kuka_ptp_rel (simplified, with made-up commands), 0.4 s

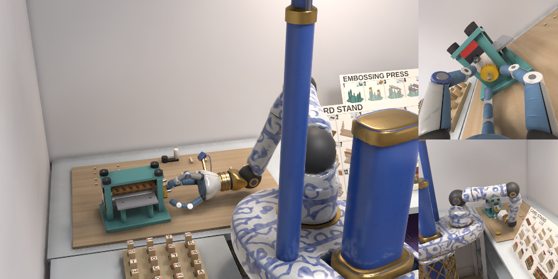R joints 34 79 26 107 72 64 -16, 470 186 73, 19 98 -1, 33 -7 -94, 49, tips 0 -32 146, 28 16 146, -28 16 146. Torso joints 577. Base. Camera -883 790 935, 80 -43 -43, -48 -88 -1

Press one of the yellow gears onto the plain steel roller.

GRIP(36.4)
SET_thumb({thumb_x 0.0, thumb_y 7.7, thumb_z 2.0})
SET_index({index_x -6.2, index_y -3.0, index_z 1.7})
SET_middle({middle_x 7.0, middle_y -3.4, middle_z 1.3})
